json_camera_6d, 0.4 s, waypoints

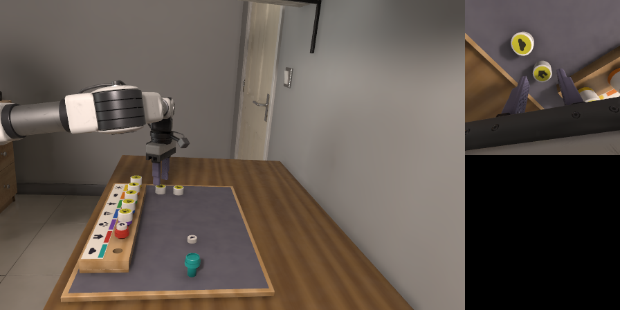R -225 74 1107, -8 96 28, -28 25 -93, 45. Base. Camera 459, 9 -96 -28
{"arm": {"position": [-0.225, 0.074, 1.107], "rotation": [0.958, 0.148, -0.244, -0.276, 0.253, -0.927], "gripper": 0.045}, "base": [0.000, 0.000, 0.000]}

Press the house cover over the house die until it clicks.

{"arm": {"position": [-0.227, 0.100, 1.115], "rotation": [0.958, 0.148, -0.244, -0.276, 0.254, -0.927], "gripper": 0.045}, "base": [0.000, 0.000, 0.000]}
